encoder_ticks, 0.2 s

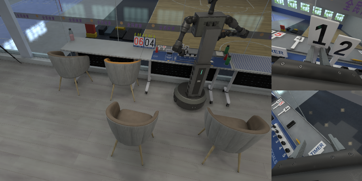R joints -4 59 -29 114 -28 -18 49, 420 -312 961, 52 47 -71, 67 -74 0, 76. L joints -24 24 -43 90 34 17 18, 334 195 869, 95 -25 -19, -26 -97 0, 19. Torso joints 945. Base. Camera -2211 1035 2269, 74 -2 -67, -4 -100 0
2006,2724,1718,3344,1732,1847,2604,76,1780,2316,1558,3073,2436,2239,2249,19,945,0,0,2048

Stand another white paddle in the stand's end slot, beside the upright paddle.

2006,2724,1718,3345,1732,1847,2604,76,1783,2311,1558,3060,2435,2246,2253,8,945,0,0,2048
